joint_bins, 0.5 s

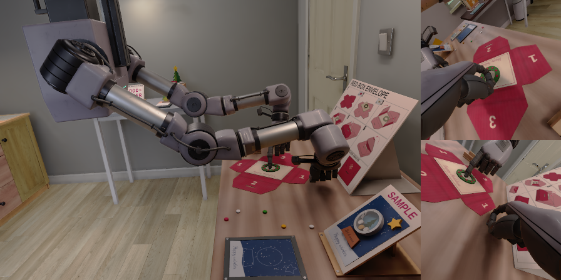R joints 46 1 52 39 -84 -72, 651 -172 4, 5 5 -100, 31 95 7, 0, tips 33 78 95, 27 111 121, 5 40 64, -11 38 59, -27 36 55. L joints 50 -15 47 20 -104 -94, 584 60 19, 1 13 -99, 35 93 12, 0, tips 33 -78 94, 27 -111 121, 5 -40 64, -11 -37 59, -27 -36 55. Torso joints 490. Base. Camera 315 -911 456, 3 94 -33, 99 -7 -10

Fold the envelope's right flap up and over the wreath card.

127 128 130 128 127 129 0 128 128 128 128 128 128 128 128 128 128 128 128 128 128 128 126 131 123 130 133 123 0 128 128 128 128 128 128 128 128 128 128 128 128 128 128 128 128 128 128 128
